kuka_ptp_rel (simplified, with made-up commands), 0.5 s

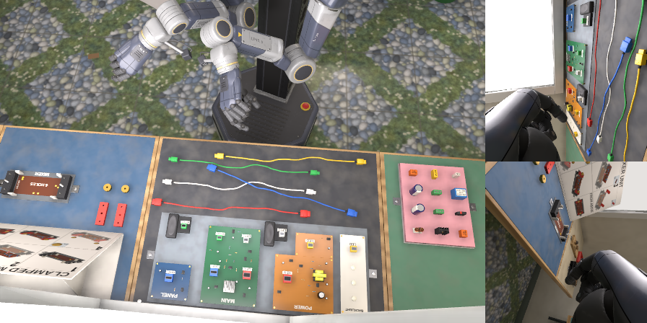R joints -71 27 72 120 -55 -71 -39, 441 -311 167, 0 -74 -67, 100 0 1, 41, tips 15 8 125, 15 85 125, 6 44 74, -10 40 66, -22 39 60. L joints -27 29 -24 98 -53 -115 2, 440 105 168, 0 74 -67, -100 0 -1, 42, tips 15 -8 125, 16 -86 125, 6 -44 74, -10 -40 66, -21 -39 60. Torso joints 563. Base. Camera 920 305 1092, -35 -17 -92, -40 92 -1

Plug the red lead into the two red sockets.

R: PTP_REL {A1 -0.34, A2 -0.26, A3 0.22, A4 0.45, A5 0.18, A6 -0.19, A7 0.00}
R: GRIP(41.2)
L: PTP_REL {A1 -0.14, A2 -0.07, A3 -0.14, A4 0.29, A5 -0.23, A6 -0.28, A7 -0.04}
SET_base({forward 111.0, left 35.6, turn_left 8.83})
